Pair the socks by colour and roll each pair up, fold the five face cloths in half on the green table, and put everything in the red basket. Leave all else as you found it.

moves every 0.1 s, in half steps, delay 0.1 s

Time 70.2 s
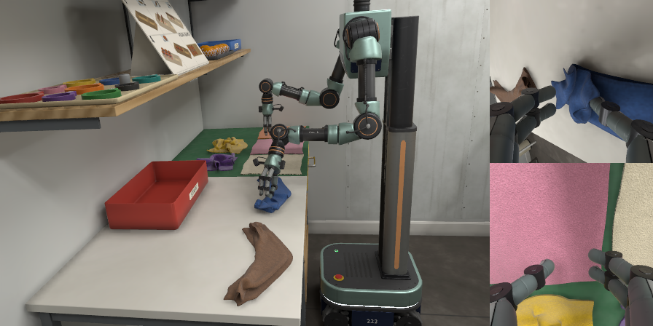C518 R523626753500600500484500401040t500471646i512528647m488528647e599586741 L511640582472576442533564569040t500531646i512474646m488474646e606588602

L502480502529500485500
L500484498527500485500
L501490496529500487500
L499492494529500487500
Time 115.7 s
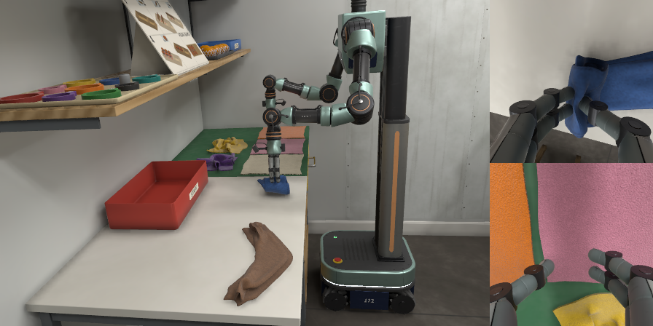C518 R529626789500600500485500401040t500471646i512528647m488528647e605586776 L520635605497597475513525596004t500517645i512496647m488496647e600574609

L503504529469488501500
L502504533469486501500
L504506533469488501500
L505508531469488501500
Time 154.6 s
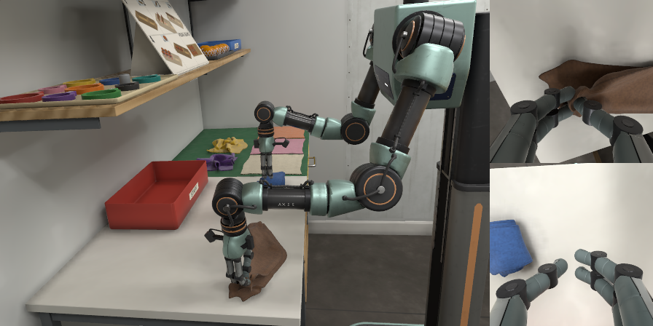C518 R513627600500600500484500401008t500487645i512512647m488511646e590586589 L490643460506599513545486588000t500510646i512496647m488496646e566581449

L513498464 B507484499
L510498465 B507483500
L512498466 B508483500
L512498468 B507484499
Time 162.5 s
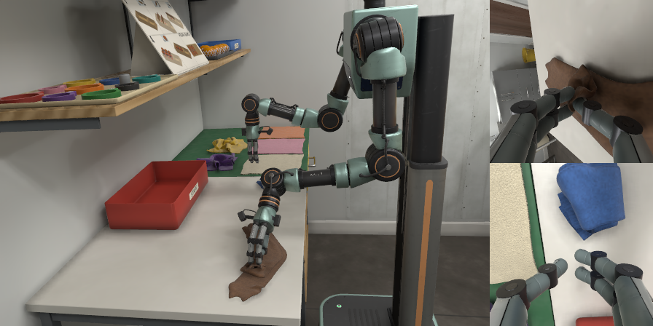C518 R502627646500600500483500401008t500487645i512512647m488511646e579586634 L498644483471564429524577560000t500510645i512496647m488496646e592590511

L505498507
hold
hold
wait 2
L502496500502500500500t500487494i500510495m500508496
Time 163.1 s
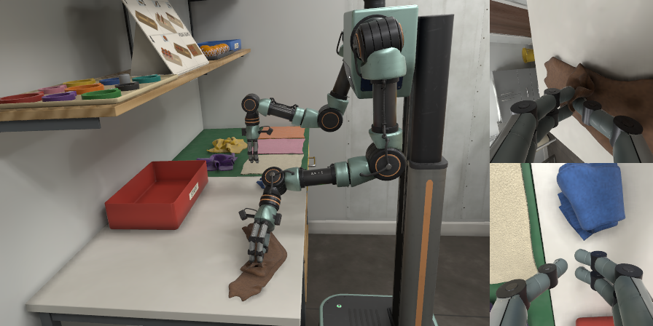C518 R502627646500600500483500401008t500487645i512512647m488511646e579586634 L499644484471564429524577560000t500510645i512496647m488496646e593590513

L502494498502500498500t500495497i500501497m500500498
L500492498504500499500t500505499i500490499m500490500
L500492498504500499500t500510500i500486499m500487500
Lt500511501i500486500m500487501
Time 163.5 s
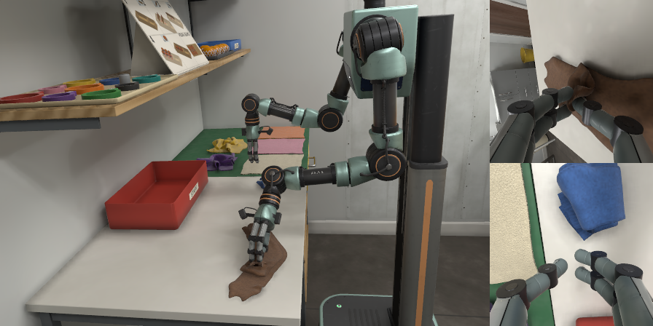C518 R502627646500600500483500401008t500487645i512512647m488511646e579586634 L499643484471566430525575561000t500510645i512493646m488492646e593590512

Li500492501m500492501
Lt500502500m500497500
hold
Li500501500m500501500
L502498500502500498500
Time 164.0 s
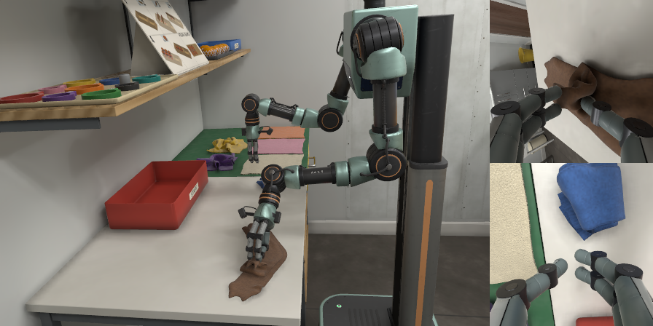C518 R502627646500600500483500401008t500487645i512512647m488511646e579586634 L499642484472567431525575562022t500520645i512481647m488481646e593590512

L502498502507500497500
L503498505513500494500
L506500509522500492500
L508498514528500489500
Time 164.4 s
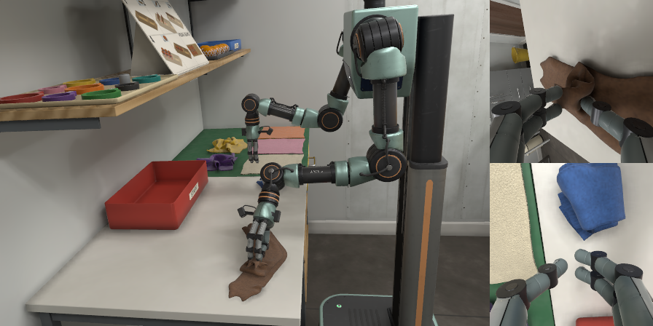C518 R502627646500600500483500401008t500487645i512512647m488511646e579586634 L499643485474572436527569567021t500520645i512482647m488482647e592590510

L509498516531500487500
L509496518533500488500
L509494520533500488500
L509492518531500487500
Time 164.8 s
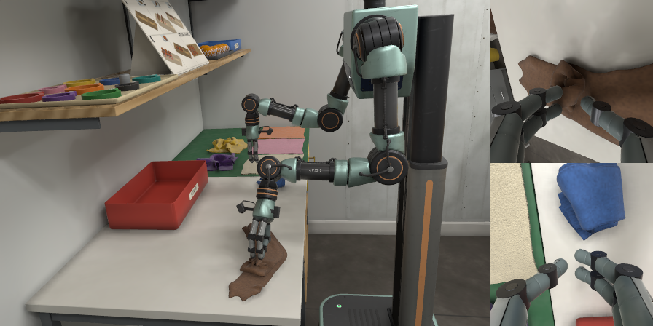C518 R502627646500600500483500401008t500487645i512512647m488511646e579586634 L501643488480585451532553579021t500520645i512482647m488482647e591590503

L506490513531500487500
L503486507533500488500
L500478498533500486500
L499472492533500486500
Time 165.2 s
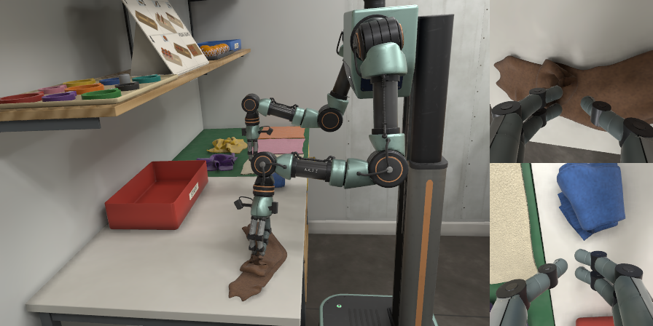C518 R502627647500600500483500401008t500487645i512512647m488511646e579586634 L502641492488595472536531588021t500520645i512482647m488482647e587588492

L495472485531500487500
L494476479528500489500
L491482472520500491500
L488488465513502496500
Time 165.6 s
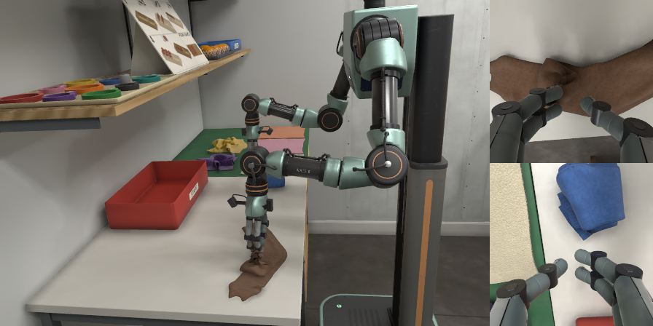C518 R502627646500600500483500401008t500487645i512512647m488511646e579586634 L501636488498600495538505592021t500520645i512482647m488482647e580581475

L486494463509502497500
L486496463507502497500
L486496463507500497500
L486494463506500499500
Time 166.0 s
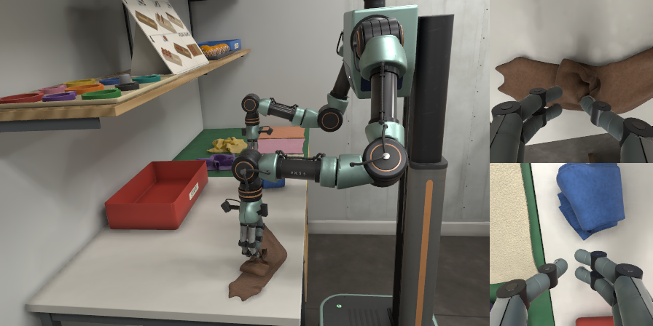C518 R502627646500600500483500401008t500487645i512512647m488511646e579586634 L497635481501600501539499592021t500520645i512482647m488482647e576575466

L487494461504500499500
L487496461504502499500
L486498463504502499500
L486496465
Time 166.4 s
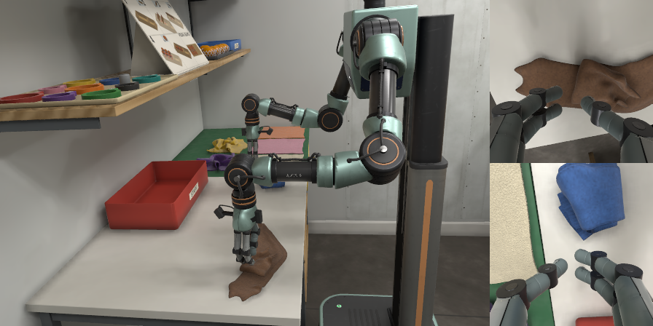C518 R502627646500600500483500401008t500487645i512512647m488511646e579586634 L494634472502600505540495592021t500520645i512482647m488482647e572570460

L486496463502500498500
L488498465504500499500
L490498474
L495498483
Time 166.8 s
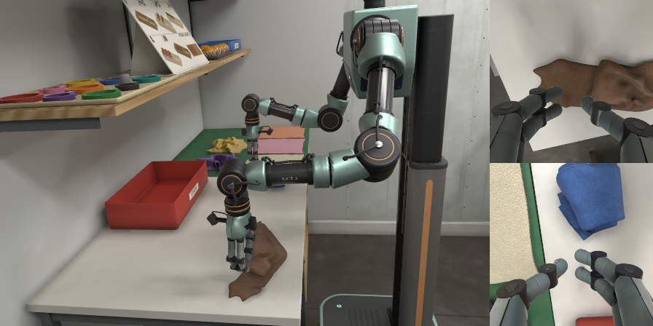C518 R502627646500600500483500401008t500487645i512512647m488511646e579586634 L491635465503600508540492591021t500520645i512482647m488482647e569567458

hold
hold
hold
hold
hold
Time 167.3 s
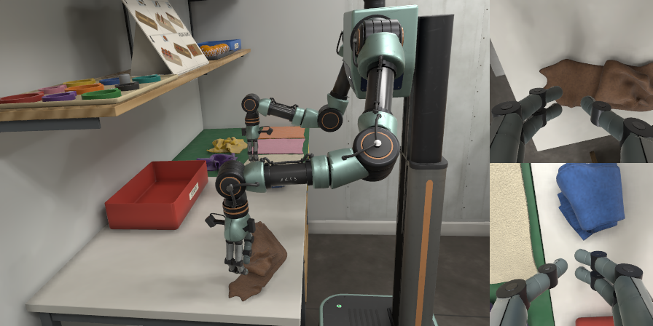C518 R502627646500600500483500401008t500487645i512512647m488511646e579586634 L490634463503600508540492591021t500520645i512482647m488482647e568567458

L504496503
hold
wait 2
L500506500500502500500
L498516500
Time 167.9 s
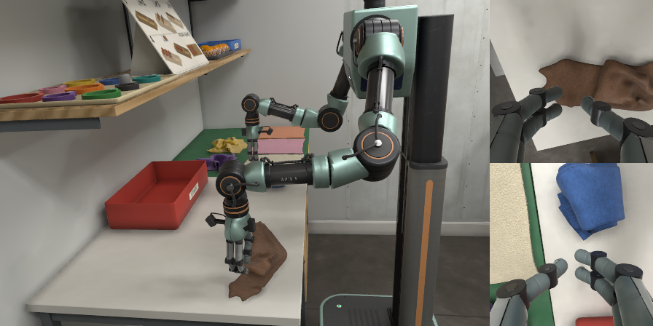C518 R502627646500600500483500401008t500487645i512512647m488511646e579586634 L490634463503600508540492591021t500520645i512482647m488482647e568567458

L496526499
L496534499498502502500
L496536499
L496536497498504502500
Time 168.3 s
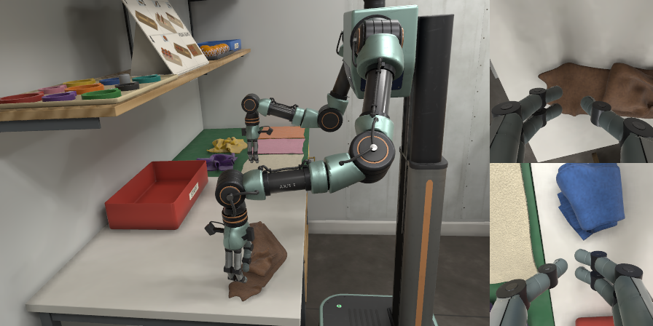C518 R502627646500600500483500401008t500487645i512512647m488511646e579586634 L489641463503600507541492591021t500520645i512482647m488482647e566569461

L496524497
L498514500
L500504500
L502500500
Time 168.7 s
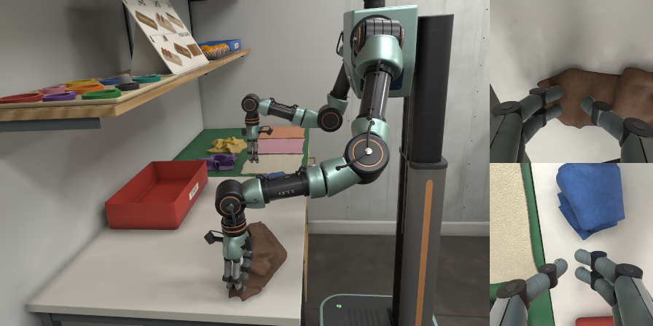C518 R502627646500600500483500401008t500487645i512512647m488511646e579586634 L488646462503600507543493590021t500520645i512482647m488482647e565572465

hold
hold
L502500502
L502504502
L502508500
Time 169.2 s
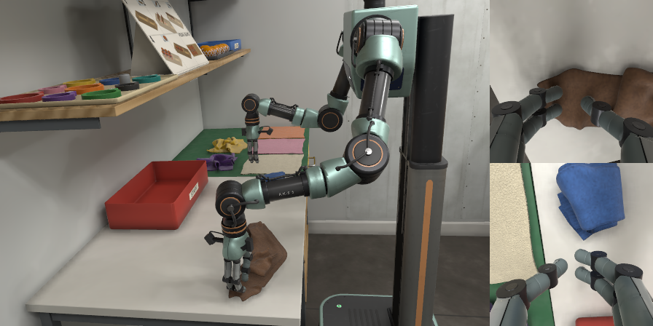C518 R502627646500600500483500401008t500487645i512512647m488511646e579586634 L488647462503600506543493590021t500520645i512482647m488482647e564572465

L502510500
L502508502
L504506503
Li500499500
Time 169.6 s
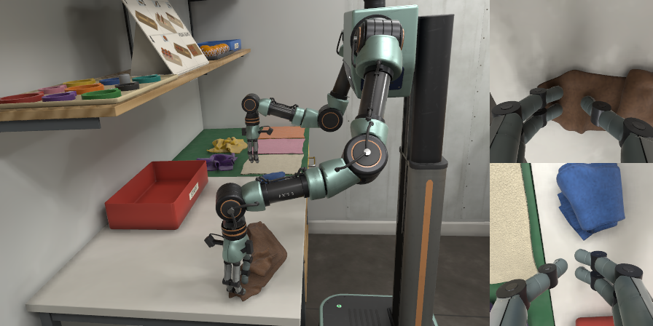C518 R502627646500600500483500401008t500487645i512512647m488511646e579586634 L488648462503600506543493590020t500520645i512482646m488482646e564572466

hold
Li500498501m500498501
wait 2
L504504503t500496501i500503501m500503501
L505502505i500504501
L507502507t500495500m500504500
L507504507t500494500i500505500m500505500
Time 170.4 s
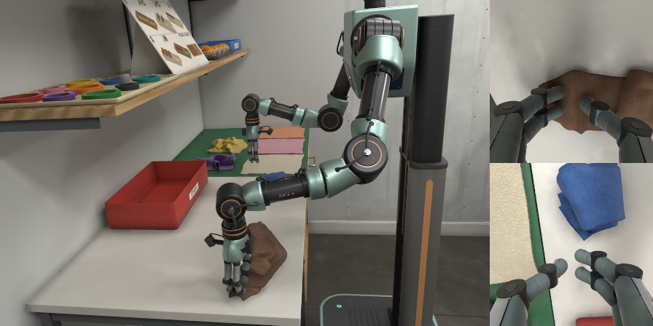C518 R502627646500600500483500401008t500487645i512512647m488511646e579586634 L488648463502600506543494590015t500517646i512485647m488484646e564572466

L507502507t500494499i500505500m500505500
L507502507t500494499i500504500
L505502505t500495500i500504501m500504501
L505502505t500495500i500504500m500504500
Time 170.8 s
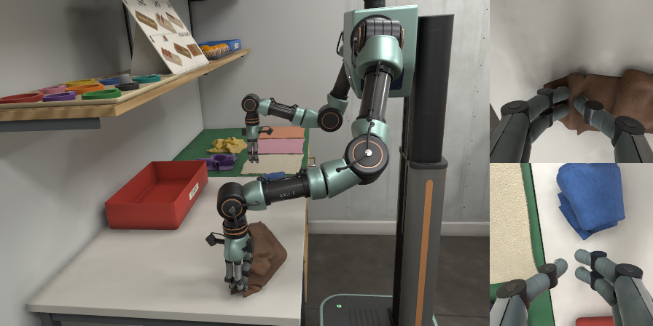C518 R502627646500600500483500401008t500487645i512512647m488511646e579586634 L489648464503600506543493590003t500511645i512490646m488490646e565573466

L505502505t500496500i500504500m500504500
L506502503t500495500i500505500m500505500
Lt500494499
Lt500499499i500501500m500505500
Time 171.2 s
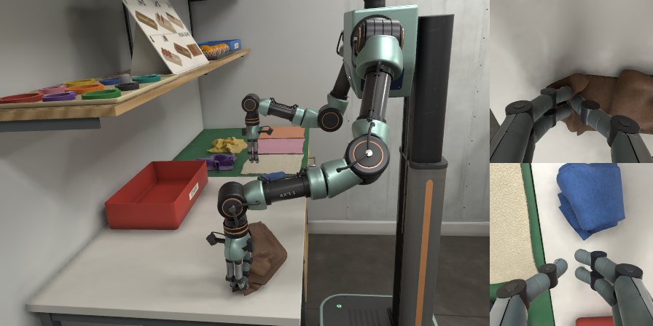C518 R502627646500600500483500401008t500487645i512512647m488511646e579586634 L489648464503600506543493590000t500508646i512493647m488493646e565573466

Lt500497498i500502499m500504499
Lt500491497i500506498m500505498
Lt500486494i500509496m500507496
Lt500483492i500512495m500510495
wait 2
L504498501498500500500
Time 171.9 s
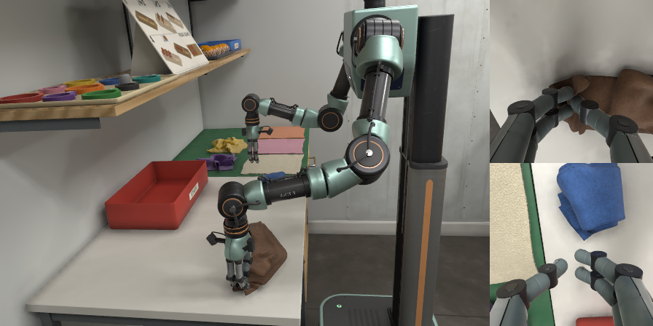C518 R502627646500600500483500401008t500487645i512512647m488511646e579586634 L489648465503600506543493590000t500508646i512494647m488496647e565573466

L504494501496500501500
L504486503493498503500
L504476503489498504500
L505468507484498507500
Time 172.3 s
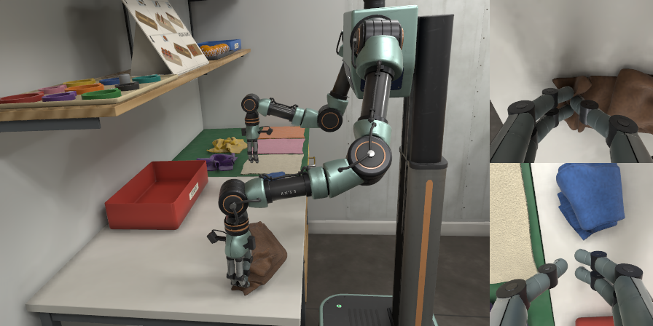C518 R502627646500600500483500401008t500487645i512512647m488511646e579586634 L489647465501600503542497591000t500507646i512494647m488496646e567573466

L505466509482498509500
L508466512478498508500
L508470514476498510500
L509474520474500512500
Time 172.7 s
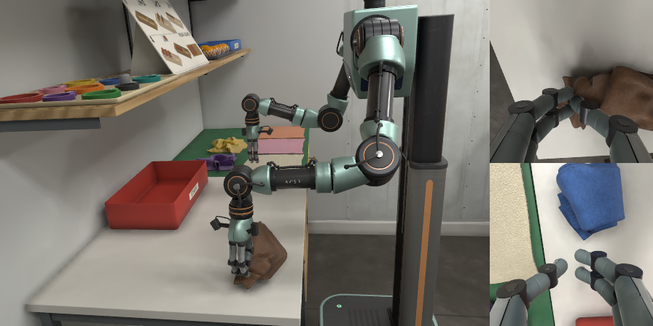C518 R502627646500600500483500401008t500487645i512512647m488511646e579586634 L490641466496600491541510591000t500507646i512494647m488496646e571574465

L512474523471500513500
L512478524471500513500
L514486527471500513500
L513494531471500513500
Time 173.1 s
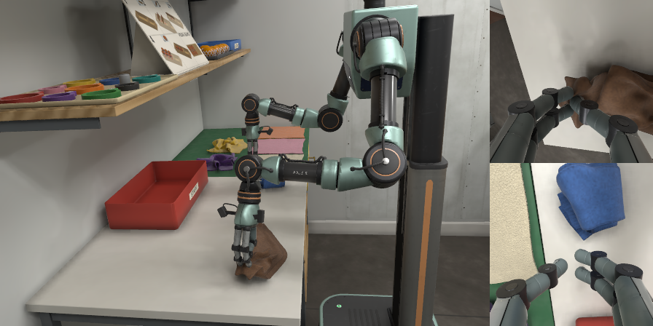C518 R502627646500600500483500401008t500487645i512512647m488511646e579586634 L492635470486594469538534586000t500507646i512494647m488496646e577579471

L515500531469500513500
L517504531471500513500
L517508531472498511500
L517510531474498512500
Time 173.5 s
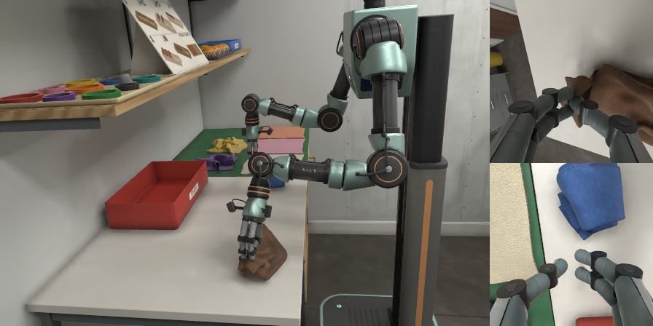C518 R502627646500600500483500401008t500487645i512512647m488511646e579586634 L495636476478584451534554577000t500507646i512494647m488496646e585586487

L515512531476500510500
L514516527478502508500
L512518524482500509500
L511518520486500508500
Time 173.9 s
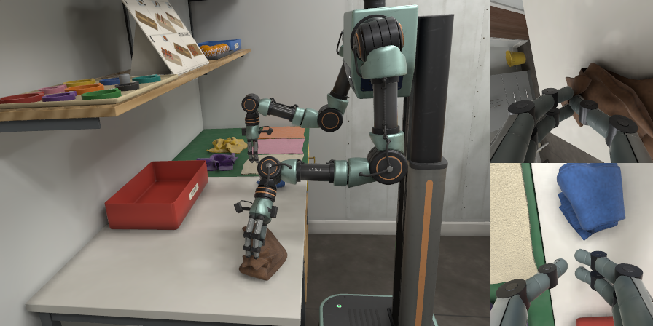C518 R502627646500600500483500401008t500487645i512512647m488511646e579586634 L497639482473573437530568567000t500507646i512494647m488496646e591590504

L509516516489500504500
L506510509493500503500
L505506505495500503500
L502502502
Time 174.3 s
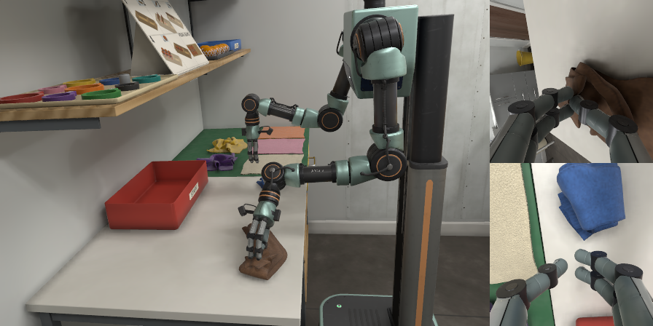C518 R502627646500600500483500401008t500487645i512512647m488511646e579586634 L498642485471568433527574562000t500507646i512494647m488496646e593590512

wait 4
L502498498
hold
L502500498
hold
L502498498
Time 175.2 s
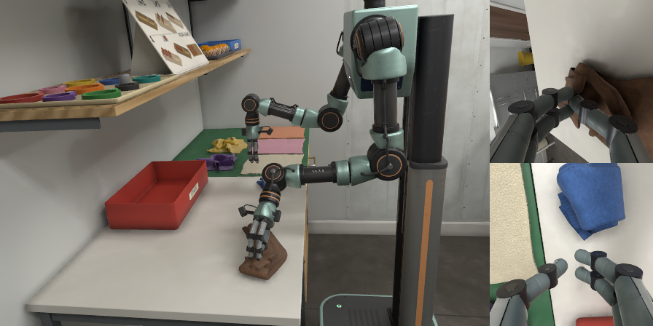C518 R502627646500600500483500401008t500487645i512512647m488511646e579586634 L498642485470567432527574561000t500507646i512494647m488496646e594590513

hold
L502498500
L503498505
L505498509
L506498511
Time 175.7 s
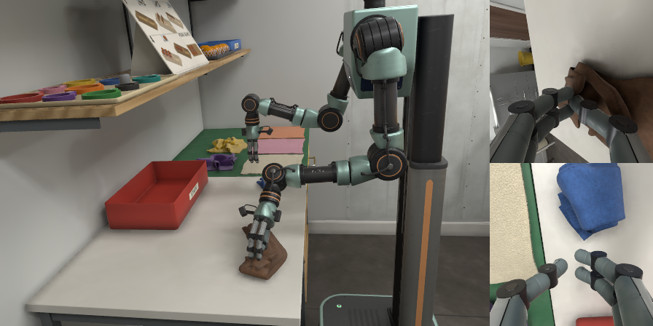C518 R502627646500600500483500401008t500487645i512512647m488511646e579586634 L499642485470567432527574561000t500507646i512494647m488496646e594590513

L506498511
L505498507500502500500
hold
L502498500
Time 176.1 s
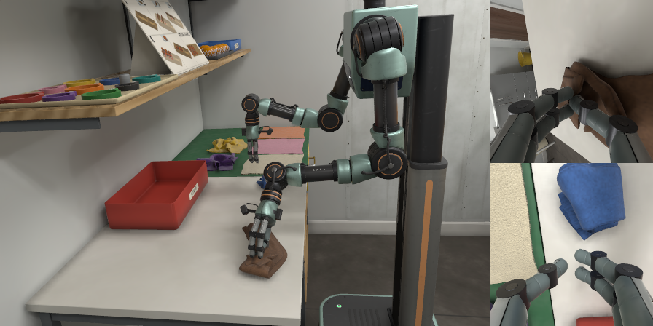C518 R502627647500600500483500401008t500487645i512512647m488511646e579586634 L499642487470567432528574561000t500507646i512494647m488496646e595590515

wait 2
L502496500i500511495
L502494500502500498500t500492495i500506496m500503497
L502494500t500504498i500495498m500493499
L502494498502498498500t500513499i500488499m500486500
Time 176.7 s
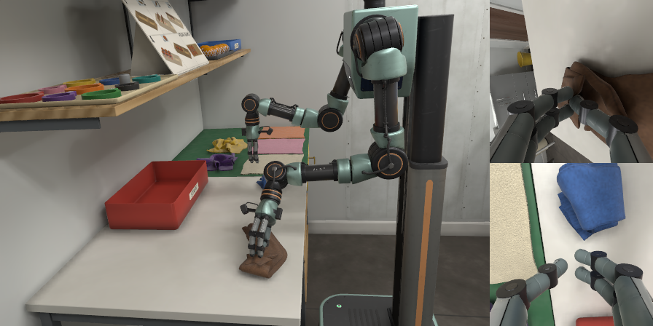C518 R502627646500600500483500401008t500487645i512512647m488511646e579586634 L499641488470568433528573562000t500507646i512494647m488496646e595590515

L502494498504498499500t500514500i500487500m500485501
Lt500511501i500490501
L502496500t500504501m500495501
hold
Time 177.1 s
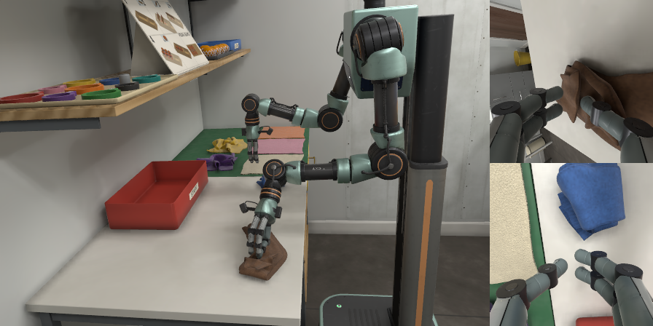C518 R502627646500600500483500401008t500487645i512512647m488511646e579586634 L500641487471569434528572564021t500520645i512482646m488482646e594590514

hold
hold
L504500503507500497500
L505500507513500494500
L506498513522500492500
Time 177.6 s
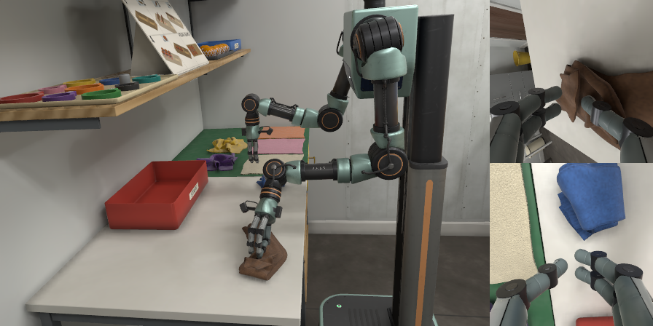C518 R502627647500600500483500401008t500487645i512512647m488511646e579586634 L500641488472571435529571565022t500520646i512481646m488481647e595590514

L509498518528500489500
L511498520531500485500
L512496523531500485500
L512494524533500486500
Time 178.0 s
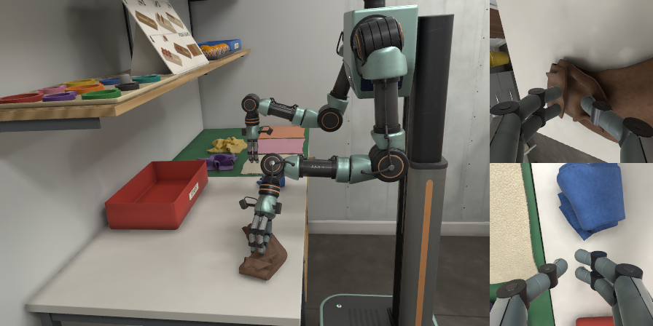C518 R502627646500600500483500401008t500487645i512512647m488511646e579586634 L502641492478583450534555576022t500520646i512481646m488481647e593590508

L512492524533500488500
L509488518531500487500
L506484509531500485500
L500472500529500487500
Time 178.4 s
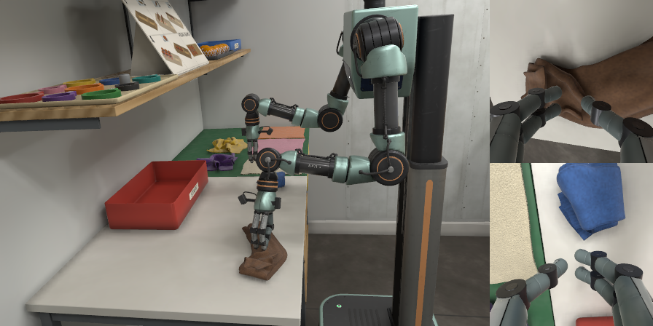C518 R502627646500600500483500401008t500487645i512512647m488511646e579586634 L504640497487594470538533586022t500520646i512481646m488481647e590589499

L497464493526500488500
L496464487526500488500
L493468481526500488500
L491478472524500488500
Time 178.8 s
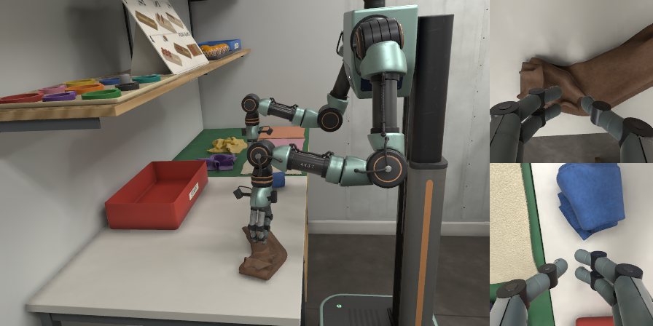C518 R502627646500600500483500401008t500487645i512512647m488511646e579586634 L503634497495599489540512591022t500520646i512481646m488481647e583585483

L486486465520500491500
L484492463518498493500
L486494463513498494500
L486494463511500496500
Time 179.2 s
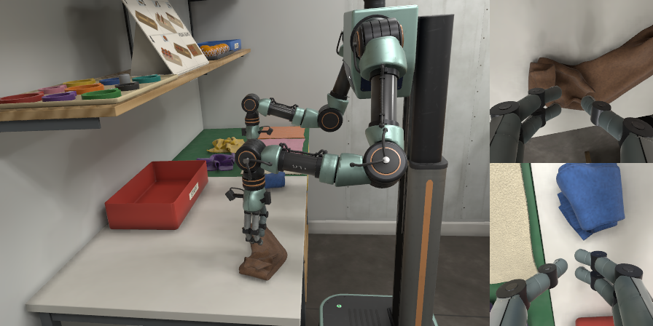C518 R502627646500600500483500401008t500487645i512512647m488511646e579586634 L501631490502600504540495591022t500520646i512481646m488481647e576577468

L486494465511500496500
L489496472509500497500
L495498483504500499500
L499498494
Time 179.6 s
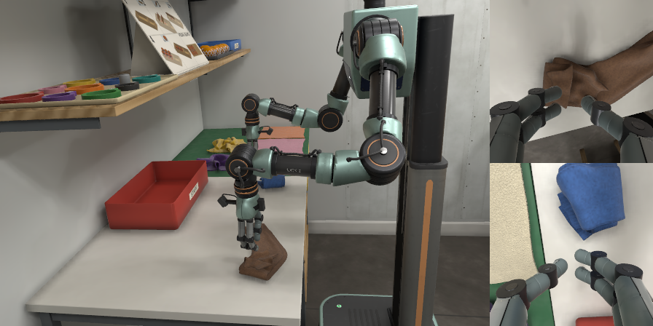C518 R502627646500600500483500401008t500487645i512512647m488511646e579586634 L497630483506599512540487591022t500520646i512481646m488481647e573571461

hold
hold
L502498500
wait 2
L502498498 B500499500
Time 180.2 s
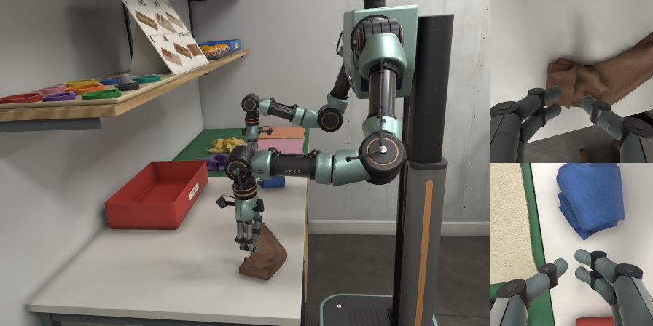C518 R502627646500600500483500401008t500487645i512512647m488511646e579586634 L497630482506599513540486591022t500520646i512481646m488481647e572571461

L503498494 B501497500
L503498492 B501495500
L502498490 B501493500
L502498488 B501492500
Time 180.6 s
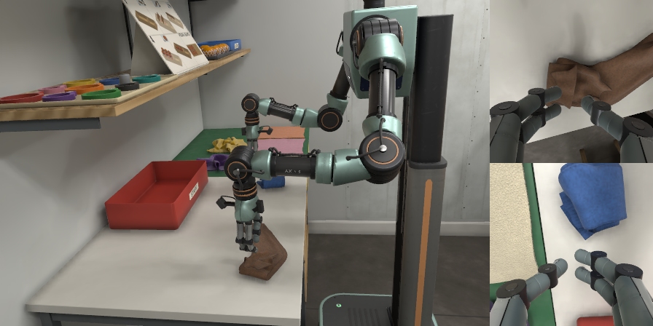C518 R502627647500600500483500401008t500487645i512512647m488511646e579586635 L497630482506599513540486591022t500520646i512481646m488481647e572570461

L503496482 B502491500
L504496480 B502490500
L502498478 B502489500
L502498476 B502488500
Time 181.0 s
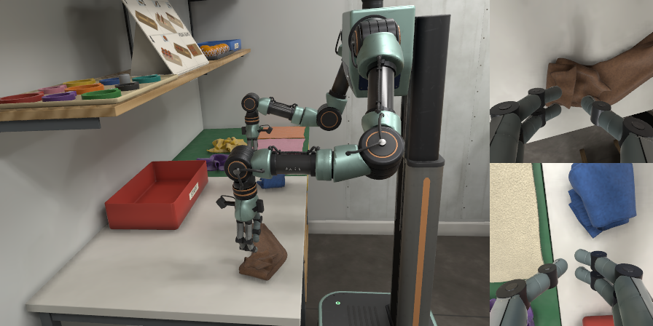C518 R502627651500600500483500401008t500487645i512512647m488511646e579586639 L497630482506599513540486591022t500520646i512481646m488481647e572568462

L503498474 B502486500
L503498472 B502485500
L505496472 B503485500
L503496470 B503484500
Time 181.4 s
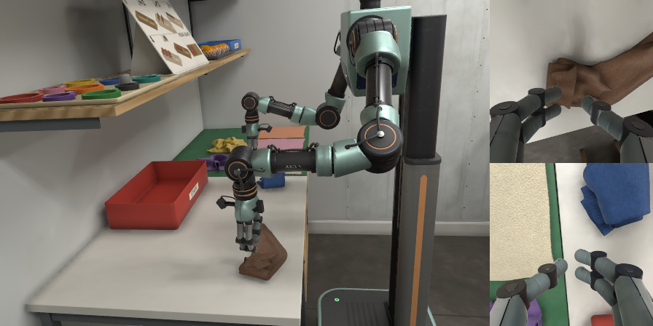C518 R502627658500600500483500401008t500487645i512512647m488511646e579586645 L497630482506599513540486591022t500520646i512481646m488481647e572565465

L501498470 B503484500
L502498466 B503483500
L504496466 B503483499
L504496468 B503483499
